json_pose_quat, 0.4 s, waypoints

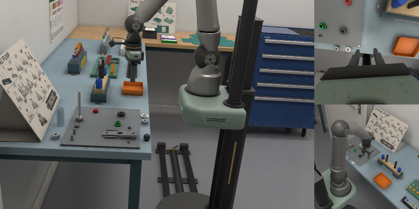R 362 69 133, 0 -1 -100, 22 -98 1, 41. Base. Camera 348 1527 598, -7 -93 -37, -100 4 7
{"arm": {"position": [0.362, 0.069, 0.133], "rotation": [0.004, 0.994, 0.109, 0.000], "gripper": 0.041}, "base": [0.000, 0.000, 0.000]}

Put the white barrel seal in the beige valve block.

{"arm": {"position": [0.304, 0.155, 0.069], "rotation": [0.000, 1.000, 0.009, 0.001], "gripper": 0.046}}
